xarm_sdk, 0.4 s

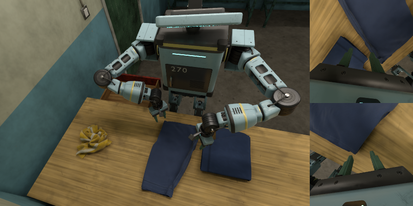R 267 -136 888, 10 10 -99, 70 -71 0, 50. L 417 131 965, 7 -12 -99, -87 -49 0, 50. Base. Camera 839 88 1893, -55 -24 -80, -27 96 -10
right.set_servo_cartesian([267.1, -135.6, 888.3, -179.9, -8.0, 44.7])
right.set_gripper_position(388)
left.set_servo_cartesian([416.5, 130.8, 964.7, -179.7, -8.0, -60.5])
left.set_gripper_position(386)
base.move(0.0, 0.0, 0.0)

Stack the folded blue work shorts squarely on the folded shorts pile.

right.set_servo_cartesian([263.2, -123.7, 886.6, -179.9, -8.0, 56.9])
left.set_servo_cartesian([372.2, 120.6, 949.2, -179.7, -8.0, -68.9])
base.move(0.1, -0.2, 0.0)
